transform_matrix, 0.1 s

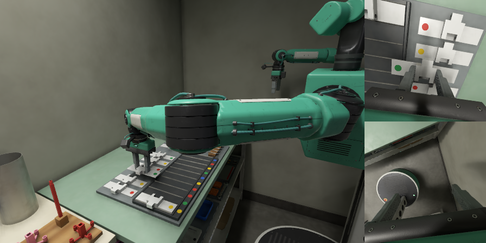R 360 -451 267, 0 0 -100, 0 -100 0, 110. L 625 454 68, 1 0 -100, 98 18 1, 41. Base. Camera 84 869 465, 59 -75 -30, -79 -61 -4
right matrix: 1.000 0.001 -0.003 0.360 0.001 -1.000 0.003 -0.451 -0.003 -0.003 -1.000 0.267; gripper: 0.110
left matrix: -0.176 0.984 0.010 0.625 0.984 0.176 0.003 0.454 0.002 0.010 -1.000 0.068; gripper: 0.041
base: 0.000 0.000 0.000

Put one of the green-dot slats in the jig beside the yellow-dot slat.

right matrix: 1.000 0.001 -0.003 0.360 0.001 -1.000 0.002 -0.450 -0.003 -0.002 -1.000 0.267
left matrix: -0.176 0.984 -0.003 0.570 0.984 0.176 0.003 0.471 0.003 -0.003 -1.000 0.066; gripper: 0.031
